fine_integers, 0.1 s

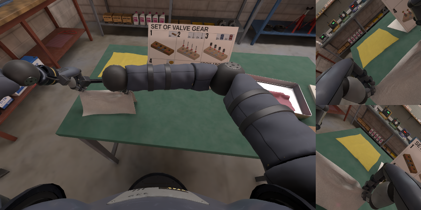R 503 137 113, 10 0 -99, 99 7 10, 0, tips 15 34 124, 20 49 125, 4 49 125, -12 47 122, -28 49 110. L 519 339 113, 10 -3 -99, -97 23 -10, 0, tips 16 -34 124, 22 -48 125, 5 -46 125, -12 -47 121, -28 -49 109. Base. Head 0 55. Camera 122 0 540, 57 0 -82, 0 -100 0
50309,13735,11262,20919,22443,1090,0,1512,3433,12354,1999,4863,12503,425,4948,12511,-1235,4702,12188,-2759,4911,10961,51918,33872,11319,-19030,24169,-1276,0,1570,-3445,12357,2188,-4776,12485,477,-4576,12519,-1250,-4696,12119,-2796,-4864,10940,0,0,0,17,9598

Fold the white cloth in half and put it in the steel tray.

50253,13557,12548,20827,22346,1264,0,1653,4893,11882,2030,3839,12059,452,4550,12309,-1232,4742,12181,-2750,4907,10961,51862,33694,12599,-18939,24060,-1437,0,1666,-4914,11863,1987,-3768,12041,446,-4272,12260,-1247,-4678,12109,-2787,-4860,10940,0,0,-1,40,9592
